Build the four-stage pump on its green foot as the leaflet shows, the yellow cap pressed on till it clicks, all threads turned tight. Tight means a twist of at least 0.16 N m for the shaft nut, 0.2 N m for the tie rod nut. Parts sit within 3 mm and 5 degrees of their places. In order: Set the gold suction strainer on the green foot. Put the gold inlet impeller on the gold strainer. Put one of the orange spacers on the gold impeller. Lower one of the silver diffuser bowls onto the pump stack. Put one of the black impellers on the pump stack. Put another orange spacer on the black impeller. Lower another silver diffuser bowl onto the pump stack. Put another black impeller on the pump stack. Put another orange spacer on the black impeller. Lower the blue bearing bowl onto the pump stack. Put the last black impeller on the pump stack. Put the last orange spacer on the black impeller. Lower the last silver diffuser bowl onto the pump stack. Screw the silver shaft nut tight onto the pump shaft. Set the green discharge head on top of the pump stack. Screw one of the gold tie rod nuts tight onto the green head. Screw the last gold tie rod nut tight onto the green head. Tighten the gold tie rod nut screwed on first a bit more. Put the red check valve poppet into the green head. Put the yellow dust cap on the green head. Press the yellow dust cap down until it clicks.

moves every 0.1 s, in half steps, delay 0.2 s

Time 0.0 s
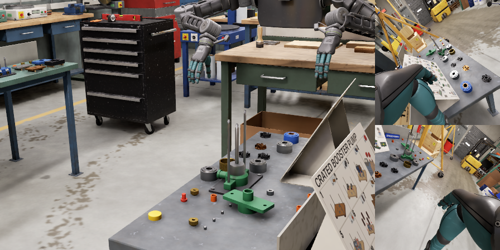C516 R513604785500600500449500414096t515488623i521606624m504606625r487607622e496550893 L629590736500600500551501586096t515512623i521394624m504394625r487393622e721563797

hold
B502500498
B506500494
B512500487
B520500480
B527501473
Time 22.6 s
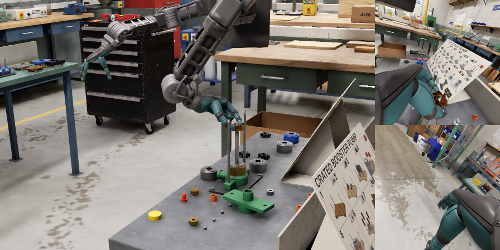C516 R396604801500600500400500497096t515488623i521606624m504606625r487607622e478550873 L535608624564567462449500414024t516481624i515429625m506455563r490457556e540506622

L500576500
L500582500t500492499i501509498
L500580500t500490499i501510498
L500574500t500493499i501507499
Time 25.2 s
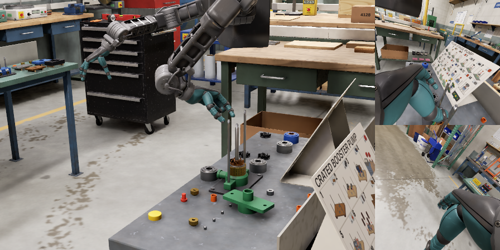C516 R396604801500600500400500497096t515488623i521606624m504606625r487607622e478550873 L529603633562569463449499414035t515488624i515419626m506457574r490460566e541503622

L555472475502500502500
L565494463503498503500
L576510453503498505500e512468521
L584528445503500505500
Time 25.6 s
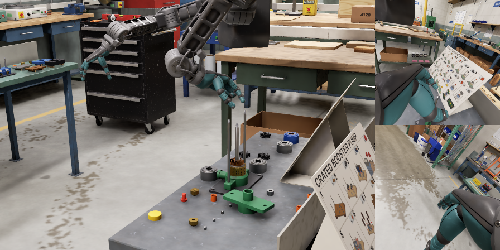C516 R396604801500600500400500497096t515488623i521606624m504606625r487607622e478550873 L536591632560571464448500414035t515488624i515419626m506457574r490460566e545487629

L585542439501500504500
L583556438503500505500
L578564441503500505500
L574570442503502505500
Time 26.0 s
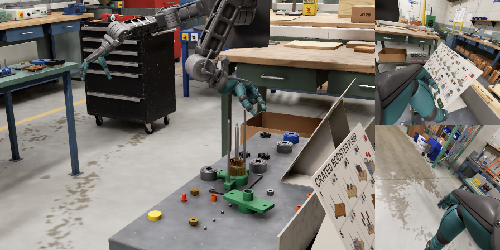C516 R396604801500600500400500497096t515488623i521606624m504606625r487607622e478550873 L554596620558574466449500414035t515488624i515419626m506457574r490460566e548484631

L569576445501502506500
L565580447501500506500
L560586450501500504500
L555590453503500505500
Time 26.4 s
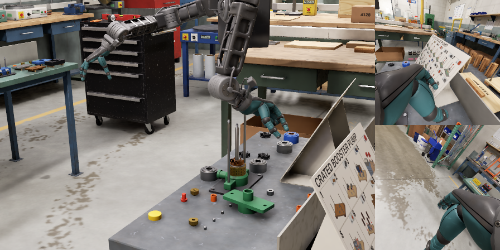C516 R396604801500600500400500497096t515488623i521606624m504606625r487607622e478550873 L569610607555577468449500414035t515488624i515419626m506457574r490460566e548493626

L553594456
L545598461501502504500
L537598469
L527582481
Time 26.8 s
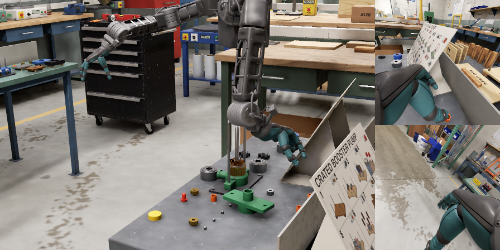C516 R396604801500600500400500497096t515488623i521606624m504606625r487607622e478550873 L580628597553579470450500414035t515488624i515419626m506457574r490460566e548510621

L517560489500500502500
L505532495
L500512498
hold
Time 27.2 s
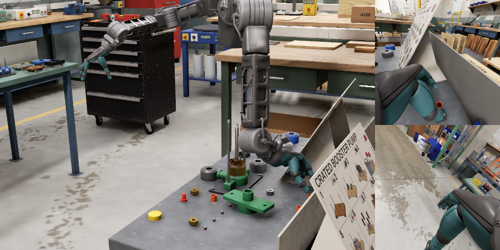C516 R396604801500600500400500497096t515488623i521606624m504606625r487607622e478550873 L586645593552580470449500414035t515488624i515419626m506457574r490460566e547527619

hold
L500518500t500495500i500505500
L502536500
L502534502i500505500
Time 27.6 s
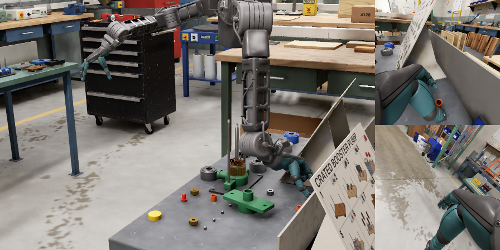C516 R396604801500600500400500497096t515488623i521606624m504606625r487607622e478550873 L586647592551580469449500414035t515488624i515419626m506457574r490460566e547528619

L500518502t499496500i500506500
Lt499496500i500506500
Lt500496500i500506500
L500500500t500496500i500506500
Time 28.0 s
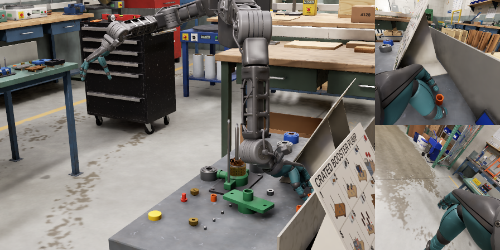C516 R396604801500600500400500497096t515488623i521606624m504606625r487607622e478550873 L586653592552580470449500414025t515482624i515427626m506457574r490460566e547534619

Lt500495500i500507500
Lt500495500i500507500
Lt500495500i500507500
Lt500495500i501507500
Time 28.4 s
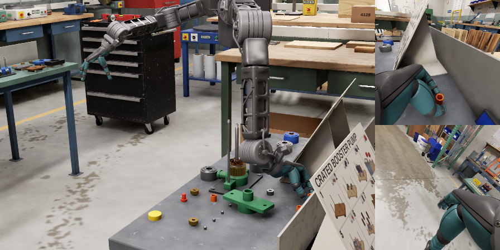C516 R396604801500600500400500497096t515488623i521606624m504606625r487607622e478550873 L586653592551580469449500414016t515477625i515434626m506457574r490460566e547534619

Lt500495500i501506500
Lt500495500
Lt500499499i500503499
L500496500t500495498i501507497m500499499r500500499
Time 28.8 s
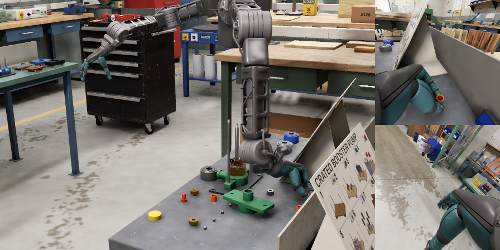C516 R396604801500600500400500497096t515488623i521606624m504606625r487607622e478550873 L586653592551580469449500414007t515472625i516442626m506457574r490460566e547534619

L500476500t501491497i502511496m500500497r500500497
L496450499t501487497i502512496
L488424499m500500497r500500497
L475408503500502500500m500500497r500500497
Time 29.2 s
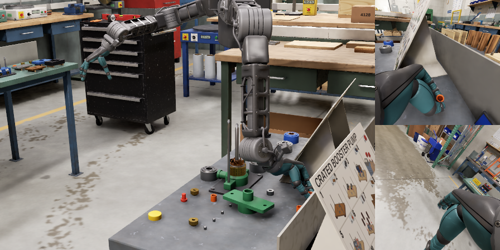C516 R396604801500600500400500497096t515488623i521606624m504606625r487607622e478550873 L586650593551580469449500414006t515471624i516444625m506457572r490460564e547532619

L459404511m500500497
L446406521500502498500m500500497r500500497
L436414529500504498500
L431420536m500500497r500499497
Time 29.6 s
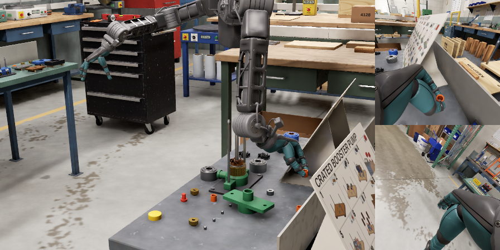C516 R396605801500600500400500497096t515488623i521606624m504606625r487607622e478550873 L580631594551580468448499415006t515471624i516444626m506456569r490460561e548515620

L426426541502504500500
L422432547m500500497r500499498
L420438550500504500500
L417444552
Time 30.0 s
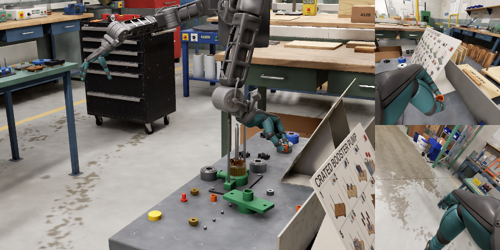C516 R396605801500600500400500497096t515488623i521606624m504606625r487607622e478550873 L566615602550580467445500416006t515471624i516444626m506456566r490459558e549499624

L416450555500504500500m500499498r500499499e493472513
L418454558
L422462559502502498500
L427472552
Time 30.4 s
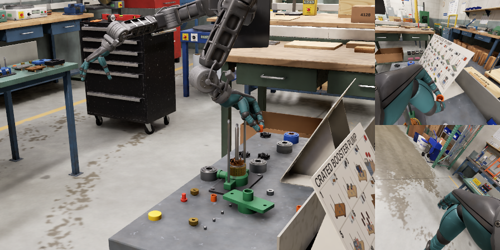C516 R396605801500600500400500497096t515488623i521606624m504606625r487607622e478550873 L549603613549580465443499418006t515471624i516444626m507456563r490458556e549491627

L446492540500502500500
L468506526
L487510512
hold
